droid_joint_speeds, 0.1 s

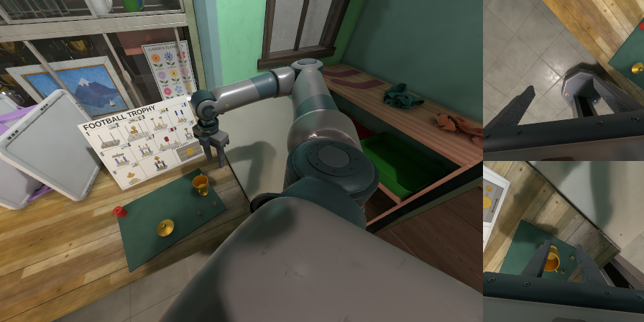R joints 83 71 -91 131 -97 86 149, 436 -359 189, -1 0 -100, -100 -3 1, 54. L joints 109 71 -83 130 -69 105 -96, 410 365 395, 0 0 -100, 37 -93 0, 128. Torso joints 845. Base. Head -55 50. Camera 99 -64 707, 37 -53 -76, -82 -57 0

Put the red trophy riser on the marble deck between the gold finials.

[-0.05, -0.72, -0.02, -0.41, -0.06, -0.02, -0.06, 0.58, 0.00, 0.00, 0.00, 0.00, 0.00, 0.00, 0.00, 0.00, 0.000, 0.000, 0.000, 0.00, 0.00, 0.00]
